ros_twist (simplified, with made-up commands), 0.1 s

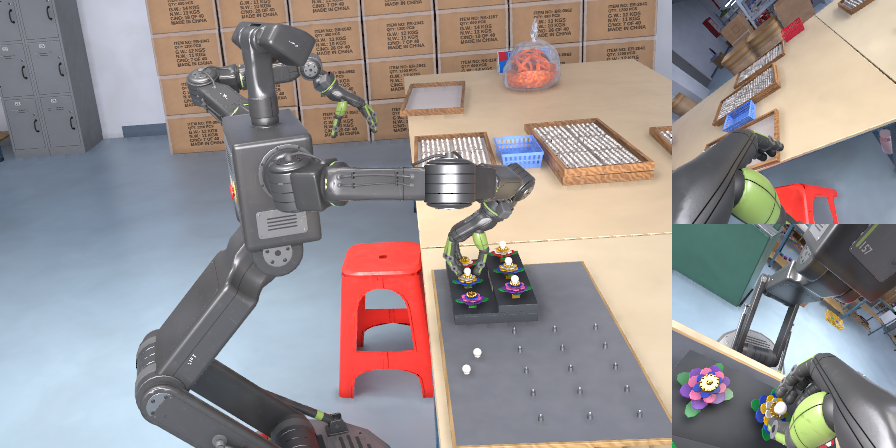R 406 -187 74, 0 0 -100, -90 44 0, 24, tips 15 27 124, 21 66 125, 4 66 125, -12 67 122, -28 69 109. L 315 456 253, 0 0 -100, -100 0 0, 96, tips 15 12 123, 21 -106 124, 4 -106 125, -13 -107 122, -28 -104 102. Base. Camera -153 -1725 815, 17 92 -35, 97 -21 -9

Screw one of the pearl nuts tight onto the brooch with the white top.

right_twist: {linear: {x: -0.001, y: -0.001, z: 0.003}, angular: {x: -0.01, y: 0.02, z: 2.09}}
right_gripper: {position: 0.024}
right_thumb: {thumb_x: 0.000, thumb_y: 0.000, thumb_z: 0.000}
right_index: {index_x: 0.000, index_y: 0.000, index_z: 0.000}
right_middle: {middle_x: 0.000, middle_y: 0.000, middle_z: 0.000}
right_ring: {ring_x: 0.000, ring_y: 0.000, ring_z: 0.000}
right_little: {little_x: 0.000, little_y: 0.000, little_z: 0.000}
left_twist: {linear: {x: -0.001, y: 0.003, z: -0.001}, angular: {x: 0.00, y: 0.00, z: 0.00}}
left_gripper: {position: 0.096}
left_thumb: {thumb_x: 0.000, thumb_y: 0.000, thumb_z: 0.000}
left_index: {index_x: 0.000, index_y: 0.000, index_z: 0.000}
left_middle: {middle_x: 0.000, middle_y: 0.000, middle_z: 0.000}
left_ring: {ring_x: 0.000, ring_y: 0.000, ring_z: 0.000}
left_little: {little_x: 0.000, little_y: 0.000, little_z: 0.000}
cmd_vel: {linear: {x: 0.000, y: 0.000}, angular: {z: 0.00}}
